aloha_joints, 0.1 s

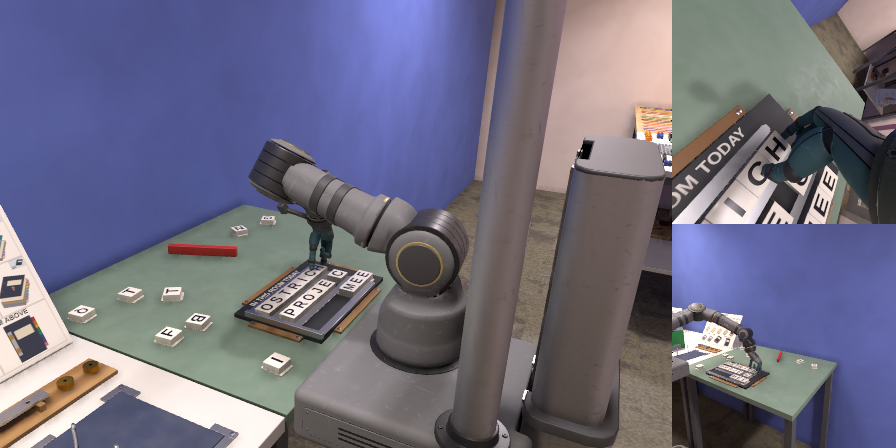R joints -5 70 -67 91 64 49 14, 415 -332 35, 0 31 -95, 0 -95 -31, 28, tips 13 12 105, 13 68 106, 5 36 62. Torso joints 554. Base. Camera -136 708 587, 41 -84 -35, -89 -45 3
[-0.083, 1.217, -1.162, 1.597, 1.112, 0.857, 0.249, 0.34, 0.013, 0.012, 0.105, 0.013, 0.068, 0.106, 0.005, 0.036, 0.062, 0.554, 0.000, 0.000, 0.000]

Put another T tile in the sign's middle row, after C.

[-0.109, 1.154, -1.225, 1.603, 1.052, 0.921, 0.264, 0.38, 0.013, 0.010, 0.105, 0.013, 0.069, 0.106, 0.005, 0.036, 0.062, 0.554, 0.000, 0.000, 0.000]
